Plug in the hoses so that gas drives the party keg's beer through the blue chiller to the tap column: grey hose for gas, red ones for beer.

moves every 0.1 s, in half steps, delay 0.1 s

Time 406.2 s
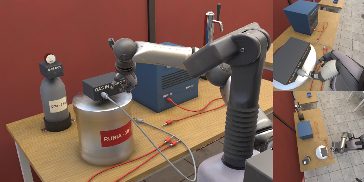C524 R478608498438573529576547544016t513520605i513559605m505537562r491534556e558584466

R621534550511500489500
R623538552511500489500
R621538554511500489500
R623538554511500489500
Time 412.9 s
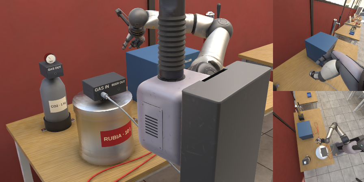C524 R484589560442576531564518575016t513520605i513559605m505537562r491534556e568567520

R504522500
R508544503
R514566505502500500500
R518590507
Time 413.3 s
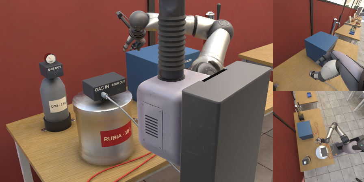C524 R485593561442576531564518575016t513520605i513559605m505537562r491534556e569569520

R521606509504500498500
R523616510
R525620510504500498500
R525620510
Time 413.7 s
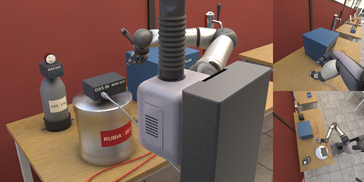C524 R488608562443575532564516575016t513520605i513559605m505537562r491534556e573577520

R525620510504500500500
R523620510504500500500
R525622510
R525622510504500498500
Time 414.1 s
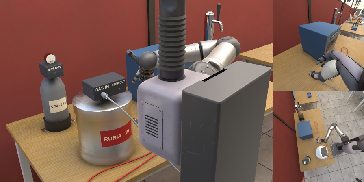C524 R493632565443575534564514576016t513520605i513559605m505537562r491534556e576584520

R525620510
R523620510504500498500
R523616510
R521606509
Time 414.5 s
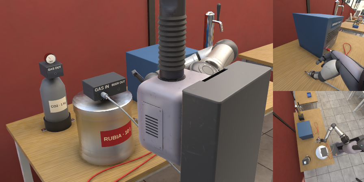C524 R498654567443574536564512576016t513520605i513559605m505537562r491534556e573587521

R520590507502500500500
R514566505
R510544501502500500500
R504522500
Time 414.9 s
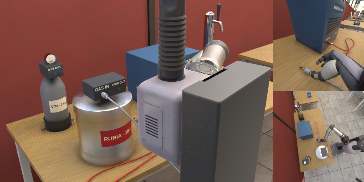C524 R501670569444574537564511576016t513520605i513559605m505537562r491534556e566588525

hold
hold
hold
R496504502
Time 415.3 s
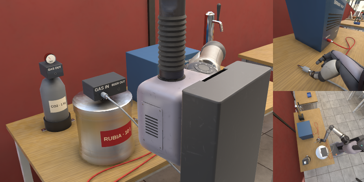C524 R502674569443574537564511576016t513520605i513559605m505537562r491534556e564589526

R490510507e486506507
R483520515
R477528521
R473534522
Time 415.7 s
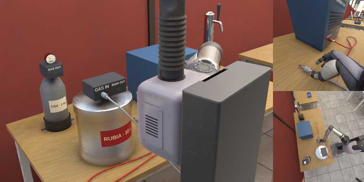C524 R500676571443574537564511576016t513520605i513559605m505537562r491534556e562590527

R473536520
R479532517
R485528513
R492522507
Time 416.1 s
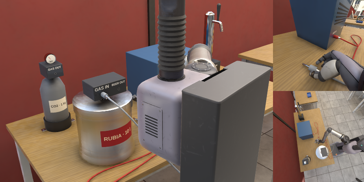C524 R496682574444574537564511576016t513520605i513559605m505537562r491534556e553592529

R494514504
R496506500
hold
hold
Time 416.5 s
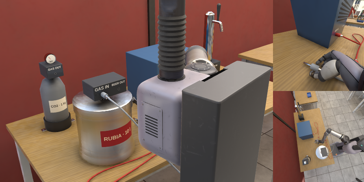C524 R495685575444574537564511576016t513520605i513559605m505537562r491534556e549594530

hold
Rt500505500i500496500
hold
Rt500505500i500495500
Rt499504500i500495500
Rt499504500i500495500
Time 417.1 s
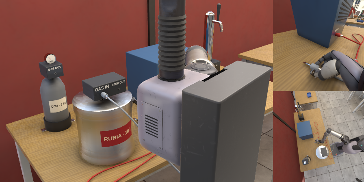C524 R495685575444574537564511576009t513524605i513555605m505537562r491534556e549594530

Ri500499500
Rt501510497i502490497m500500499r500500499
Rt502520492i503480492m500500497r500500497
Rt503527488i505473487
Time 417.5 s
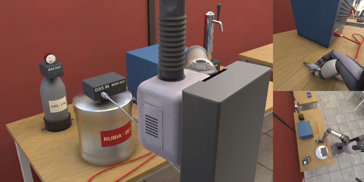C524 R495685575444574537564511576006t513526605i513553606m505537562r491534556e549594530

Rm500500497
Rt503526488i505473487m500500497r500500498
Rr500500498
R500500498i505473487m500500497r500500498
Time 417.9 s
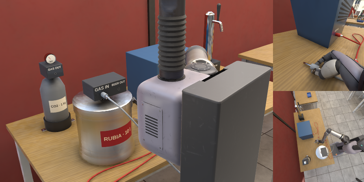C524 R495685575444574537564511576004t513528604i513552605m506537558r491534552e549594530

hold
Rm500500498r500500498
Rm500500498
hold
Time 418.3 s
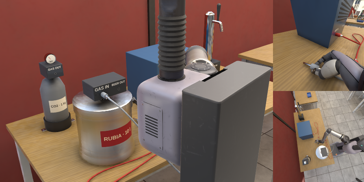C524 R495685575444574537564511576004t513528604i513552605m506537555r491534550e549594530

Rm500501498r500501498
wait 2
R502492500
R508482501r500501499
R516466503
R526450504498500500500
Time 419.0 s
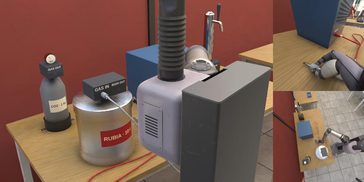C524 R495685575444574537564511576004t513528604i513552605m506538553r491535548e550593529

R532434506
R536422506498500502500
R538414506498500502500
R534406506498500504500
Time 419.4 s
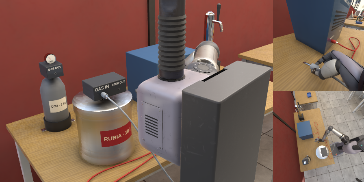C524 R500676577444574536564511576004t513528604i513552605m506538553r491536547e561588527

R528398506496502504500
R520390505496504504500
R512382505496506504500
R506374504496506504500
